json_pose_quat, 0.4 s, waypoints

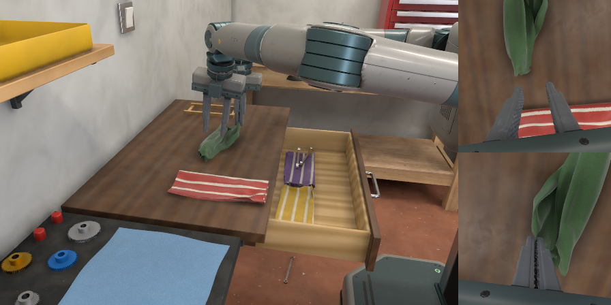R 704 -99 864, 2 0 -100, 100 0 2, 3. L 731 136 931, 13 -17 -98, -99 -1 -13, 37. Base. Camera 492 1058 1333, 19 -88 -45, -98 -21 1
{"right": {"position": [0.704, -0.099, 0.864], "rotation": [0.008, 0.707, 0.708, 0.005], "gripper": 0.003}, "left": {"position": [0.731, 0.136, 0.931], "rotation": [0.014, 0.700, -0.705, 0.109], "gripper": 0.037}, "base": [0.000, 0.000, 0.000]}

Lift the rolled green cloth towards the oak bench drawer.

{"right": {"position": [0.719, -0.088, 0.927], "rotation": [0.027, 0.706, 0.707, 0.024], "gripper": 0.000}, "left": {"position": [0.725, 0.163, 0.949], "rotation": [0.107, 0.688, -0.694, 0.184], "gripper": 0.033}}
